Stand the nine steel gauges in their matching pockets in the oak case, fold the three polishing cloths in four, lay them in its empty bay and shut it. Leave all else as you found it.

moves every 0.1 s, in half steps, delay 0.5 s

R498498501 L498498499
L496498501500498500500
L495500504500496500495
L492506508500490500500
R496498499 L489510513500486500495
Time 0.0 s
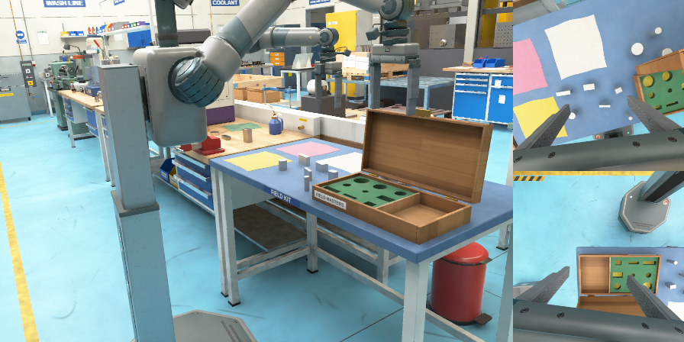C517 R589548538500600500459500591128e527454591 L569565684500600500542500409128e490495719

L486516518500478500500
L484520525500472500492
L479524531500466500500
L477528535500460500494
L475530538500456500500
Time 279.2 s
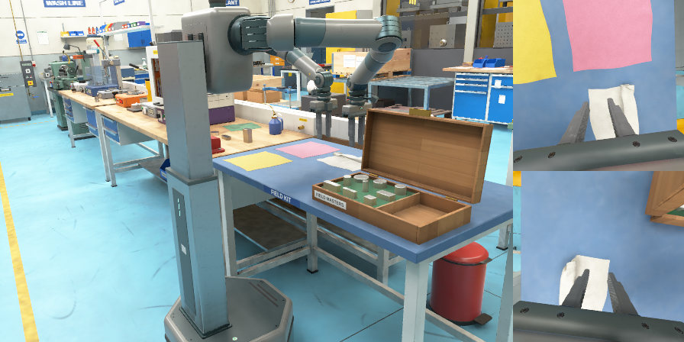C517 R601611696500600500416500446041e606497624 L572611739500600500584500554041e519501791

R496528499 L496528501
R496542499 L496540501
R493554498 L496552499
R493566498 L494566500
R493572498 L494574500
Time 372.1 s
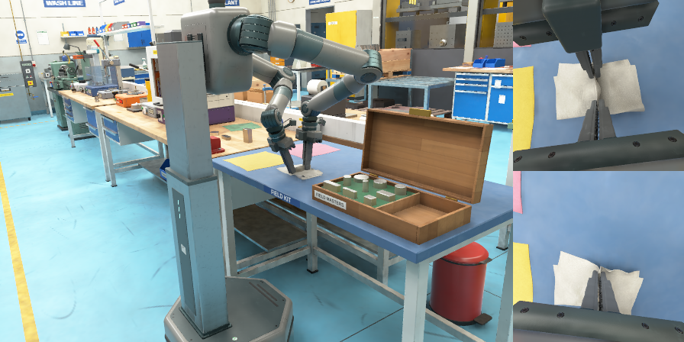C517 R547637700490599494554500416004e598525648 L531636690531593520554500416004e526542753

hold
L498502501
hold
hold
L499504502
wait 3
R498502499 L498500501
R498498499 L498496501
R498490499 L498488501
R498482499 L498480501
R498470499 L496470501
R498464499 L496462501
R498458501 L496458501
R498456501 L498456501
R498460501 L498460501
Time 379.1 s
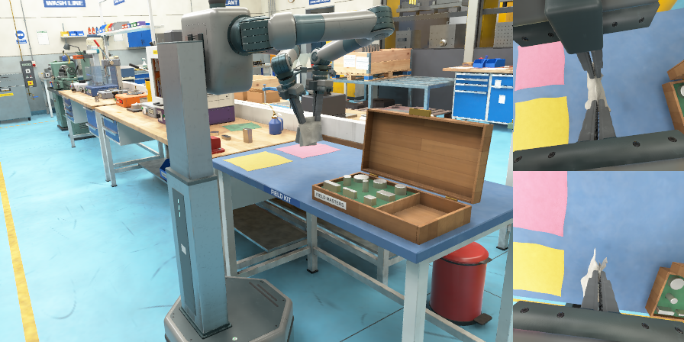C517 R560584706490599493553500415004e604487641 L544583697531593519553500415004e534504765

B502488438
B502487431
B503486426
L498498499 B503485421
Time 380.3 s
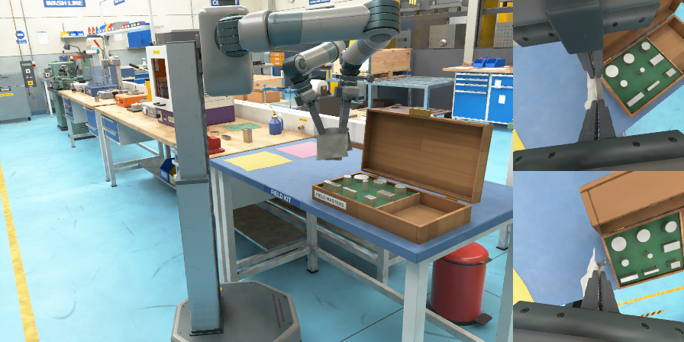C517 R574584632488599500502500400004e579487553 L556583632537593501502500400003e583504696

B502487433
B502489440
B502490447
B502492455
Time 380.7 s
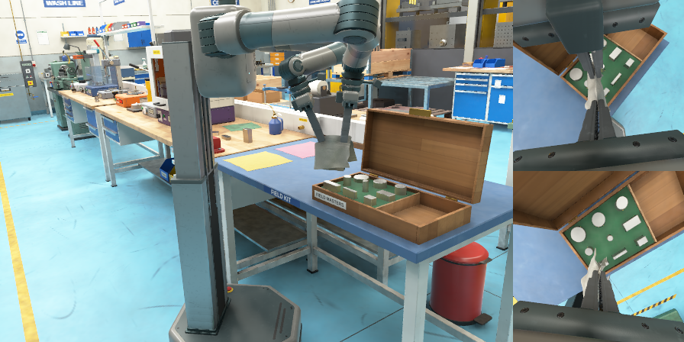C517 R566584596488599503476500403004e554487521 L549583601536593491476500403003e591504659

B502493464
B501495474
B501497483
hold
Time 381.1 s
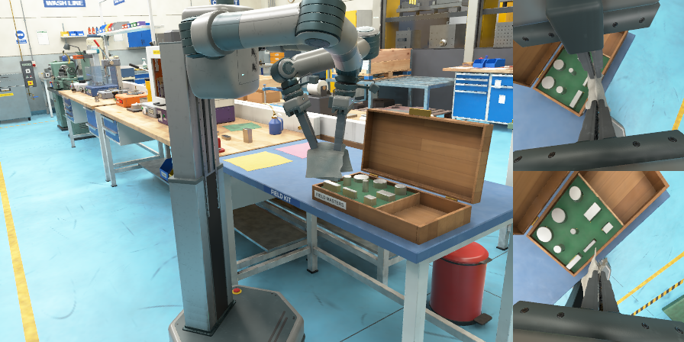C517 R557584576489599505462500408004e530487502 L541583584534593486461500408003e591504631

hold
hold
B500500499
hold
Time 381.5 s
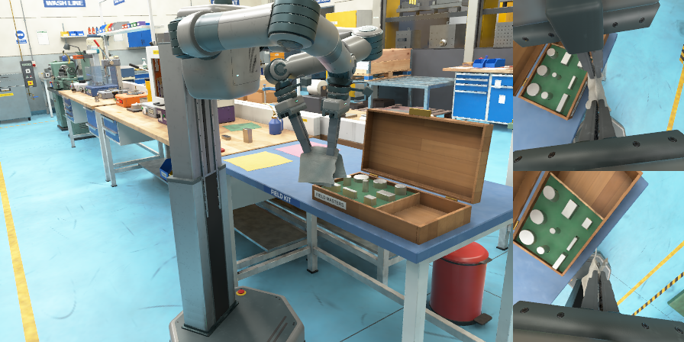C517 R551584566490599506454500411004e518487495 L535583575533593483454500411003e590504618

hold
hold
hold
hold
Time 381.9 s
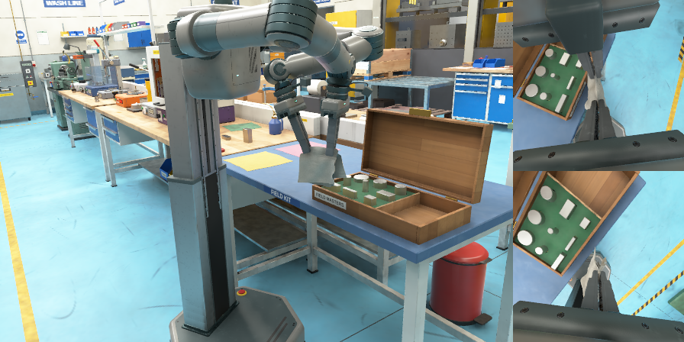C517 R552584566489599505454500411004e518487495 L536583575533593483454500411003e590504618

hold
hold
hold
hold
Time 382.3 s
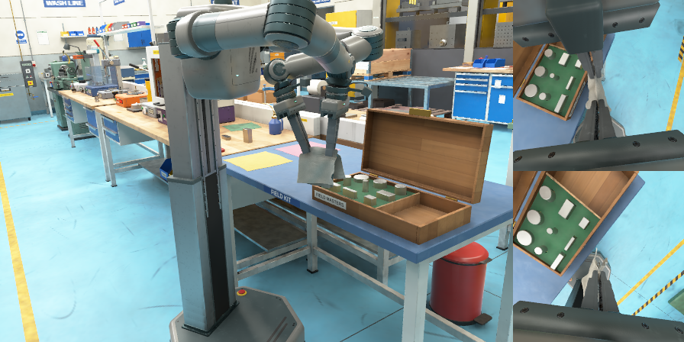C517 R551584565489599506454500411004e517487494 L535583575533593483453500412003e590504617

hold
hold
hold
hold
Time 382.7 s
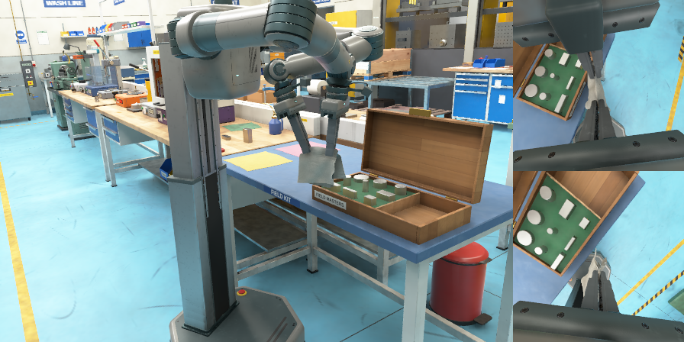C517 R551584566489599506454500411004e517487494 L535583575533593483453500412003e590504618

hold
hold
hold
hold
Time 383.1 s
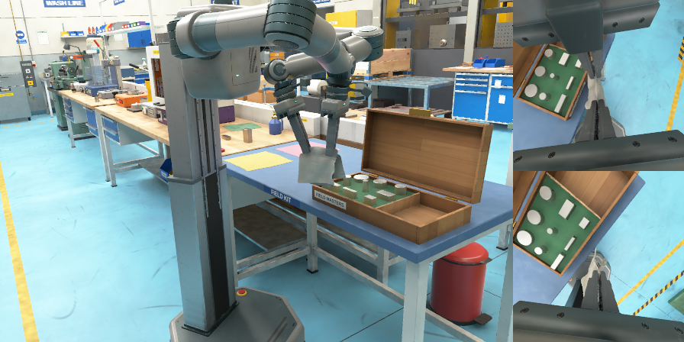C517 R551584566489599506454500411004e517487494 L535583575533593483453500412003e590504618

hold
hold
hold
hold
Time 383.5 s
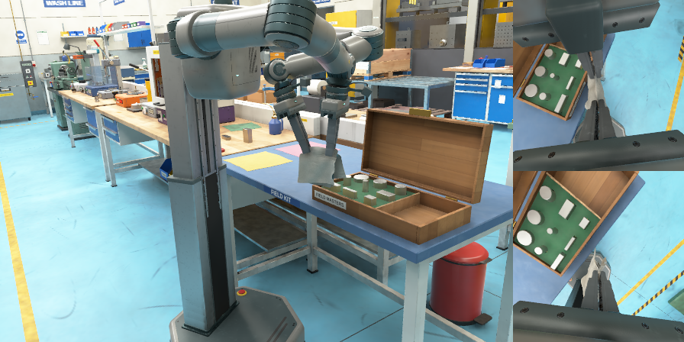C517 R551584566489599506454500411004e517487494 L535583575533593483453500412003e590504618

hold
R502498501500502500500 L504500499
R510498499 L510500497500502500500
R519498495500504500500 L521500494500504500500
R528500490501506498500 L531500493502508499500
R542500486501510498500 L545500492502510499500
R552500484501512498500 L555500489501512498500
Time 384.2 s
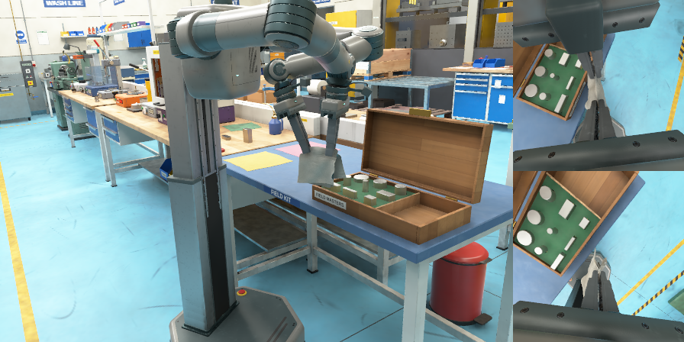C517 R551584566489599506453500411004e517487494 L535583575533593483453500412003e590504618

R565498478501516498500 L569500485501514498500
R574498476503518497500 L580500482501516498500
R581500471503518495500e511506509 L588500482503518497500
R585500470503520495500 L592500481503520497500
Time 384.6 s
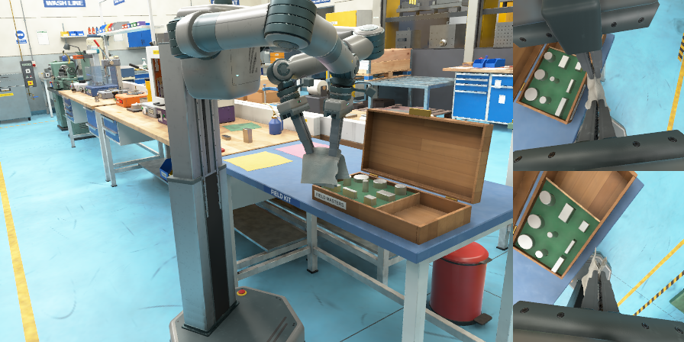C517 R556584564490599507450501413004e517488494 L541584573532593482450501413003e592502620

R587500468503518495500 L594498478503520497500
R587498468503520495500 L596498478501520498500
R587500468503520495500 L596498478501520496500
R587500468503520495500 L596498480501520496500
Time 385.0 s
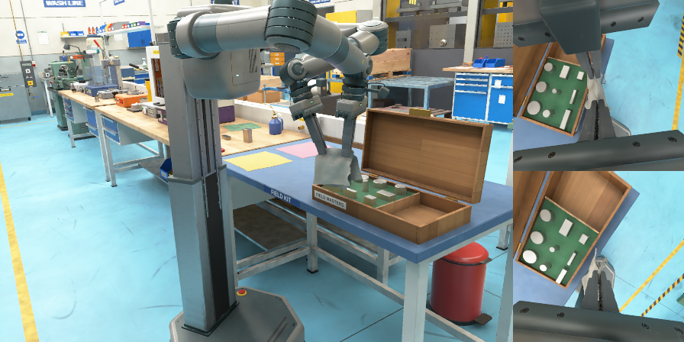C517 R566584560492599509444503417004e518489495 L551584570532593481444502417003e597498628

R587500470503520495500e528514526 L596500480503520495500
R585500470503520497500 L596500480503518497500
R587500470501520496500 L596500478503518497500
R585500470503520495500 L596500478503518497500
